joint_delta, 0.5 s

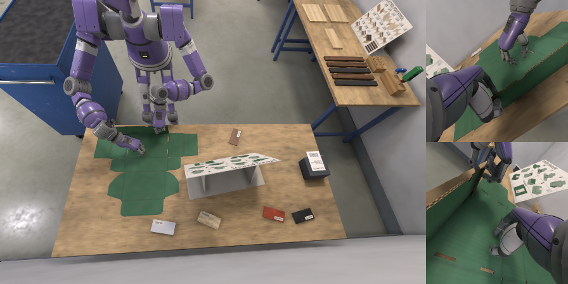R joints 73 27 -57 75 76 -60 -51, 554 -51 18, 11 -1 -99, 17 99 1, 27, tips 15 26 125, 21 68 125, 4 68 126, -12 68 122. L joints 50 31 -49 123 13 -89 51, 445 76 58, 1 0 -100, -99 10 -1, 2, tips 17 -32 107, 19 -54 103, 6 -44 67, -10 -41 59. Torso joints 444. Base. Camera 1019 259 1039, -44 11 -89, 8 99 8

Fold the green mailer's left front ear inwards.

R492494496482499507487510t503496501i501511502m500500500 L509490498477504509492498t504479487i504520490m500499497r500499498 T499 B500500500
